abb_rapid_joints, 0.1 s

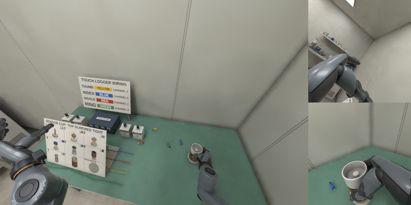R joints -28 30 -24 103 -47 -44 147, 429 -322 69, 64 22 -74, 32 -95 0, 59, tips 16 5 125, 27 81 125, 6 81 124, -14 43 56. L joints -34 15 -1 137 -78 -43 154, 429 386 469, 99 12 -3, 10 -92 -38, 96, tips 17 13 122, 29 -106 123, 6 -107 125, -18 -107 121. Torso joints 794. Base. Camera 134 -12 777, 75 -10 -65, -13 -99 0
T_ROB_R: MoveAbsJ [-28.4,29.5,-23.8,102.6,-47.4,-44.1,146.7], vmax, fine, tool0;
T_ROB_R: g_MoveTo 59.1;
T_ROB_R: Set_thumb [15.6,5.4,125.1];
T_ROB_R: Set_index [26.6,80.7,124.7];
T_ROB_R: Set_middle [5.6,81.4,123.7];
T_ROB_R: Set_ring [-13.6,42.9,56.4];
T_ROB_L: MoveAbsJ [-34.0,14.5,-0.8,137.4,-78.3,-43.0,153.8], vmax, fine, tool0;
T_ROB_L: g_MoveTo 96.0;
T_ROB_L: Set_thumb [16.8,12.6,122.0];
T_ROB_L: Set_index [29.1,-106.0,123.5];
T_ROB_L: Set_middle [5.6,-106.9,124.6];
T_ROB_L: Set_ring [-18.0,-107.0,121.0];
Set_torso [793.7];
Set_base [0.0,0.0,0.0];

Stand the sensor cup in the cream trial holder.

T_ROB_R: MoveAbsJ [-28.6,29.6,-23.5,102.7,-47.7,-43.7,147.0], vmax, fine, tool0;
T_ROB_R: g_MoveTo 44.6;
T_ROB_R: Set_thumb [18.7,30.5,124.1];
T_ROB_R: Set_index [26.6,68.7,123.5];
T_ROB_R: Set_middle [5.6,70.0,121.1];
T_ROB_R: Set_ring [-13.5,43.0,56.4];
T_ROB_L: MoveAbsJ [-34.2,14.6,-0.7,137.4,-78.4,-42.9,154.1], vmax, fine, tool0;
Set_base [0.2,-0.1,0.0];
